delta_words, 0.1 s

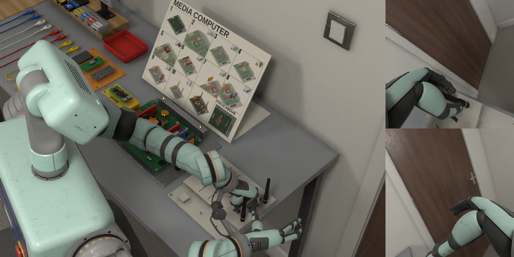R 195 1049 739, 34 34 87, 94 -11 -33, 81, tips 13 -10 103, 18 89 104, 3 90 105. L 148 1238 900, 0 100 -1, -98 0 -22, 21, tips 13 -23 104, 18 -56 105, 3 -56 105. Base. Camera 1306, 1 72 69, 100 -1 0

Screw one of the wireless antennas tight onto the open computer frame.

L down 2 cw 1 close 8t500496500i500504500m500504500 B500500500
